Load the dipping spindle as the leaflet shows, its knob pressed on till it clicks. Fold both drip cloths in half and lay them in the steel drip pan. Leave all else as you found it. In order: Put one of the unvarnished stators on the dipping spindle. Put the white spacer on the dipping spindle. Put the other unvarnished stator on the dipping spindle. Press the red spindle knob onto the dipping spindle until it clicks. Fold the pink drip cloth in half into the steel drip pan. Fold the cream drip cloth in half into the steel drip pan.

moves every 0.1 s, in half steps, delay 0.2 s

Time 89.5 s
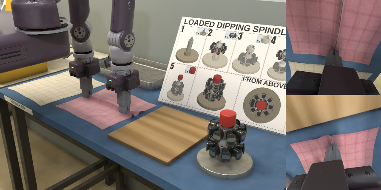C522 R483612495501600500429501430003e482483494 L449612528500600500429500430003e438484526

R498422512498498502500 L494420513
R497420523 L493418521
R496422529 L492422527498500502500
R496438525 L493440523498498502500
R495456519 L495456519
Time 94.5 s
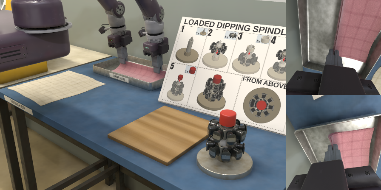C522 R513608574508599513431515429003e481510518 L479607607512599509431515429003e432506567

hold
L498496498502500500500
hold
R502498498500500498510 L500498498502500500510
R506498501500500498507 L505498503502500500507
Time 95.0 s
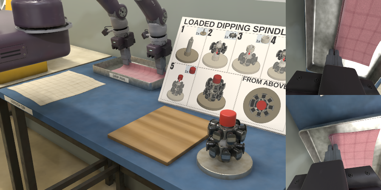C522 R515610576509599515431517429003e481513518 L481609609514598510432517429003e432508567

R509496507502500498507 L507496507502500500511
R509496509 L509496509
R509494509502500500507 L511492508502500498505
R505480505 L507480503
R500462498 L500460500
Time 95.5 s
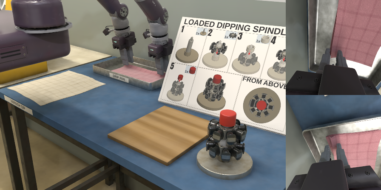C522 R517609578510598515431518430025e482516518 L483609611514598511432518429025e432511568

R491442491500498500500 L491442491500498500500
R482432484498494500505 L484432486498494502505
R469436480496480501500 L471436482496480503500
R458448478492462501507 L456450478494462503507
R446462476490444499500 L444464476492444501500
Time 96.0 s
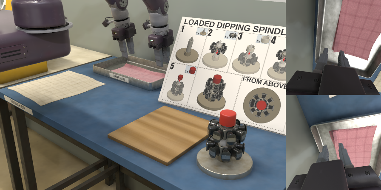C522 R516597577509598516434518427030e481499517 L481596610514598512434518427030e431495566

R435472473490430499507 L435472473490432501507
R431476470490426499500 L431476472488426504500
R431476470490424499507 L431478470488424504507
R431478470490424499500 L431478470490424503500
R431480470490424499505 L431480470490424503505
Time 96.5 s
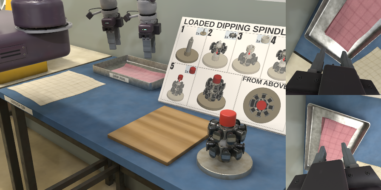C522 R500588570503599511485512402051e473484516 L465587603507599510486511402051e424480564

R431482470492424499500 L431482470490424501500
R433484469492424499504 L433484471492424501504
R433486469492424499500 L431488472492424501500
R433490469492424499503 L431490470494424503503
R433494471494424501500 L433492471494424503500
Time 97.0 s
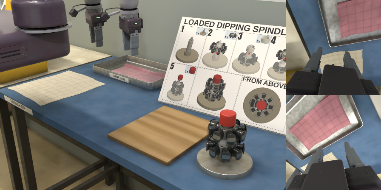C522 R482583562500600505553504416060e464475514 L447583596502600505553503415060e416470562

R433496471496424501500 L435496469496424501500
R435498471498424500500 L433500469496424501500
R435502471498426500500 L433502471498424500500
R433504471498426500500 L435504471498426500500
R433508471498426500500 L435506471498426500500
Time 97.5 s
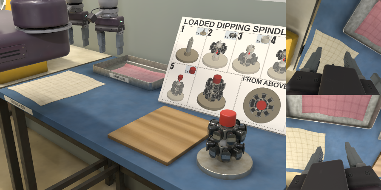C522 R464582555500600501596500472063e454470512 L429582588500600501596500471063e407464561

R435508471498426500500 L433508473500426502500
R435508473500426500500 L433508473500426502500
R435508473500426502500 L435508471500426502500
R439508472498428502500 L439508472500430502500
R452506479498444502500 L452506479500444500500
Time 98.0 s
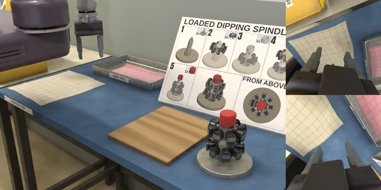C522 R446585548501600500591499541063e443468511 L411584582500600500591500541063e399461562

R467504485500464502500 L467502485500462500500
R484502490500482502500 L484500490500482502500
hold
R502498498500500500500
hold
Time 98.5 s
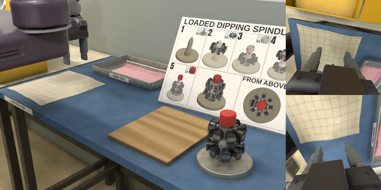C522 R437586544500600500569500572063e439468511 L402586578500600500569500572063e395461562

hold
hold
hold
R501498496
L499496496
hold
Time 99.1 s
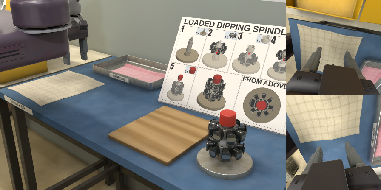C522 R437586544500600500570500572063e439468511 L402586578500600500570500572063e395461562

hold
hold
R495512497 L497510496
R489528496 L493526495
R481550493 L485548496
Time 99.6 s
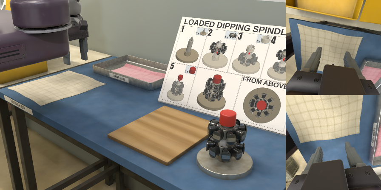C522 R437587544500600500570500572063e439468511 L402587577500600500570500572063e395462562

R475570494500502500500 L481568493
R473576492 L481574493e504568544
R479572493 L483568494e509566545
R487560496 L489558496502502500500
R495546497 L497546494
